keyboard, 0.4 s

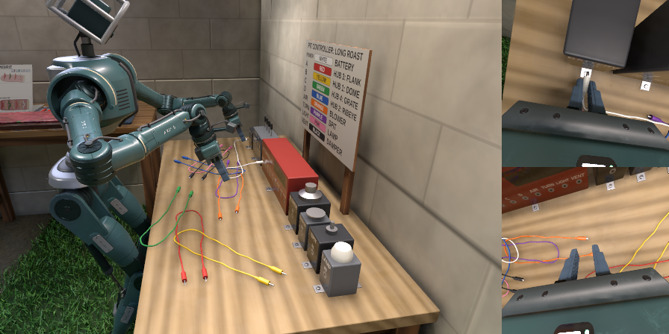R -75 436 944, 40 91 7, 17 0 -99, 26. L -34 529 1567, 41 91 7, 17 0 -99, 10. Base. Camera 579, 0 40 92, 100 -1 0

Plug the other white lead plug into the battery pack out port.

L> d5 w1 x10
